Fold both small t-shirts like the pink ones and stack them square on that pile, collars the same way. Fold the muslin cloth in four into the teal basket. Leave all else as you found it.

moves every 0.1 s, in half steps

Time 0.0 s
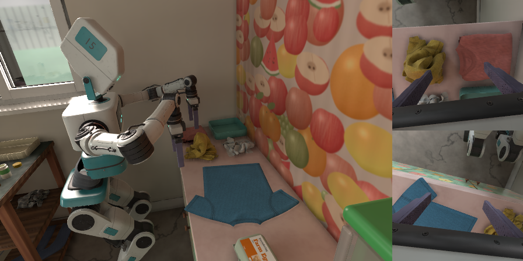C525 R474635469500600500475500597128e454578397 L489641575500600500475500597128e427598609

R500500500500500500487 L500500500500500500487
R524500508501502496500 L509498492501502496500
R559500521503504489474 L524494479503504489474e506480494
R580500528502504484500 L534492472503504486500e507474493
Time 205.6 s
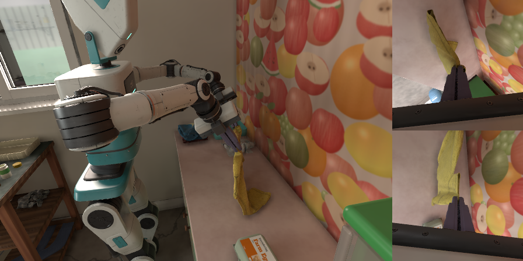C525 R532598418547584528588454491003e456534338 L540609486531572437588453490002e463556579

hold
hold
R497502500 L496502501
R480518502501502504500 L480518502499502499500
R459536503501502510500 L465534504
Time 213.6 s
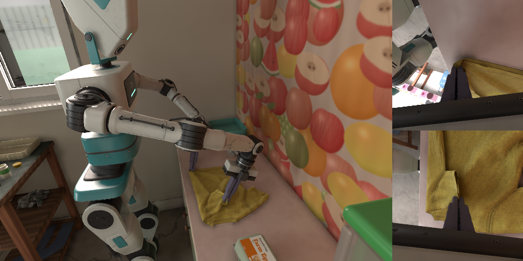C525 R521669435459591493590542516003e494574401 L485670493479570431589542516002e452582581

hold
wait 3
R500502497500502503500 L513494504
L524490508499500501500
R500504500 L528496509
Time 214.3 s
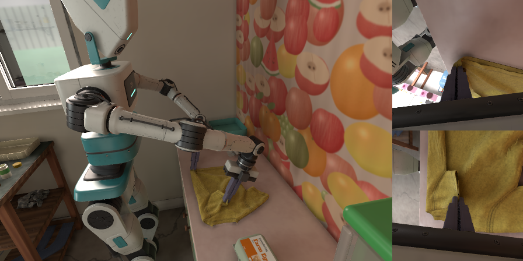C525 R522669435458590494589543515003e494575401 L488669494479569431589542515002e453582581

R500504500 L524506508
L514506506
L504502501
Le507492499
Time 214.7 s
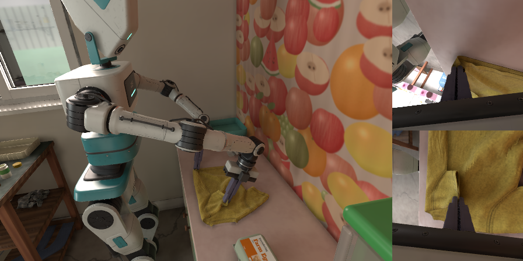C525 R522670435458590493589543515003e494575402 L491669495479569431589543515002e454583579

hold
R500502500
hold
R499500501500500500521 L500500500500500500520
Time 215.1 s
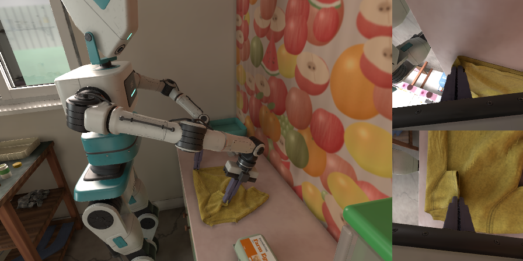C525 R522670435458590493589543515003e494575402 L491669495479569431589543515002e455582579

R499496501500498500500 L497498500
L493496498501500499500
R500496500
hold
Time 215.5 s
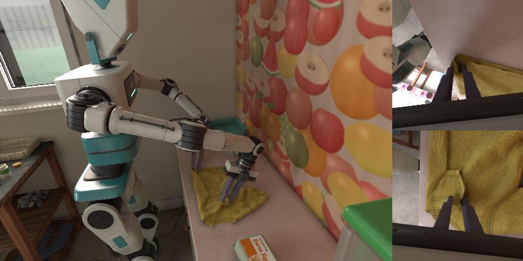C525 R521669435458590493589543516024e494575402 L490669494479570431589542515022e454581580

hold
R501500501499500499500 L500500503
R514500503500500497500 L503498511
R527500505500500494500 L504496524
